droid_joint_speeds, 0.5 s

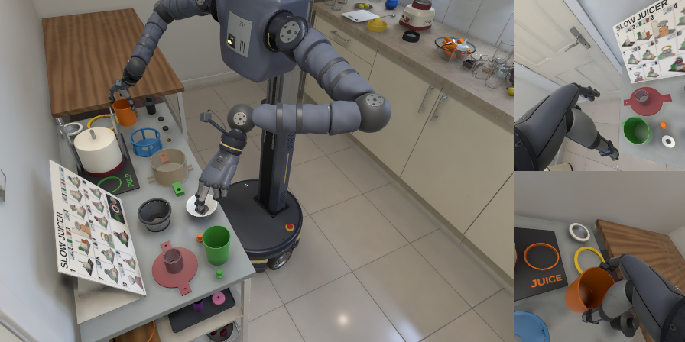R joints 19 69 -53 110 21 -78 108, 426 -439 889, 0 0 -100, 53 -85 0, 80, tips 15 -1 125, 24 94 126, 6 94 125, -10 41 58, -21 40 53. L joints 40 79 -52 124 43 -69 68, 474 371 1052, 0 0 -100, -95 -31 0, 96, tips 15 12 123, 24 -105 124, 6 -106 125, -10 -40 66, -21 -39 60. Torso joints 826. Base. Camera 775 887 1718, -47 -54 -69, -78 63 4

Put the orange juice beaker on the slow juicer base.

[0.24, -0.02, 0.03, -0.19, 0.18, 0.43, -0.80, 0.32, 0.000, 0.000, 0.000, 0.000, 0.000, 0.000, 0.000, 0.000, 0.000, 0.000, 0.000, 0.000, 0.000, 0.000, 0.000, 0.00, 0.00, 0.00, 0.00, 0.00, 0.00, 0.00, 0.00, 0.000, 0.000, 0.000, 0.000, 0.000, 0.000, 0.000, 0.000, 0.000, 0.000, 0.000, 0.000, 0.000, 0.000, 0.000, 0.000, 0.000, 0.000, 0.000]
